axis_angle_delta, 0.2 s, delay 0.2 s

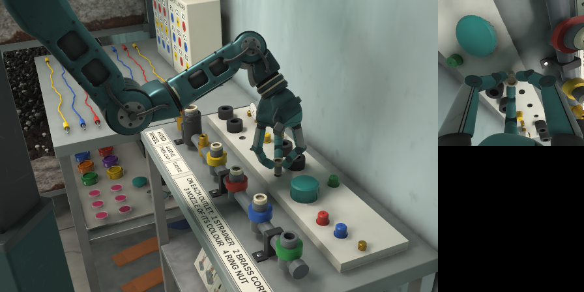R 336 -372 924, 0 0 -100, 30 96 0, 20, tips 0 -18 152, 16 9 152, -16 9 152. Base. Camera -560 -566 1468, 82 30 -48, 32 -95 -5

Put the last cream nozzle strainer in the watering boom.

position: -7.6 -2.2 2.7; rotation: 0.45 0.69 -0.57 0.5; gripper: 0.4; thumb: 0.0 0.7 -0.3; index: -0.9 -0.5 -0.4; middle: 0.9 -0.5 -0.4
base: 0.0 0.0 0.0
